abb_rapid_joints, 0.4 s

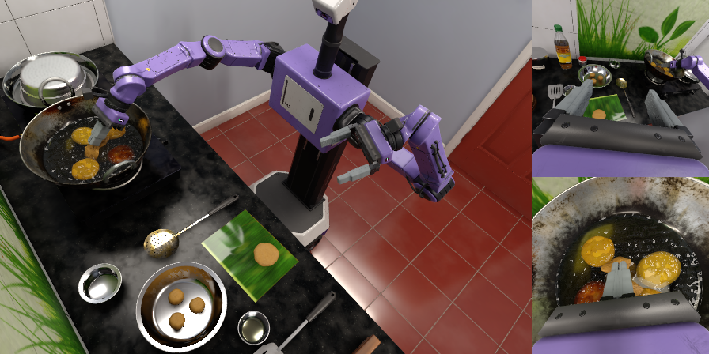R joints 113 12 63 32 92 64 -1, 811 -201 199, 70 4 -71, 6 -100 0, 1. L joints 152 87 86 108 83 89 -12, 444 364 419, 85 -38 -38, -36 -92 11, 94. Torso joints 670. Camera 954 605 1033, -45 -39 -80, -75 65 12
T_ROB_R: MoveAbsJ [112.9,11.8,62.7,31.9,91.6,63.6,-1.3], vmax, fine, tool0;
T_ROB_R: g_MoveTo 0.6;
T_ROB_L: MoveAbsJ [151.8,86.7,85.8,107.5,82.6,89.0,-12.1], vmax, fine, tool0;
T_ROB_L: g_MoveTo 94.0;
Set_torso [670.2];

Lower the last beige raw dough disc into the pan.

T_ROB_R: MoveAbsJ [112.8,11.6,62.7,31.4,91.7,63.8,-1.6], vmax, fine, tool0;
T_ROB_R: g_MoveTo 19.6;
